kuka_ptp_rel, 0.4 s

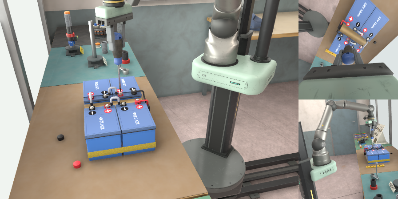R joints -23 33 -59 90 -151 -74 -127, 542 -157 1052, 0 0 -100, 100 -5 0, 31. Torso joints 485. Camera 1133 392 1312, -70 -51 -50, -58 81 -1

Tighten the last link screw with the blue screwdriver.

PTP_REL {A1 -1.52, A2 1.79, A3 -2.69, A4 0.76, A5 2.45, A6 0.27, A7 8.43}
GRIP(1.0)
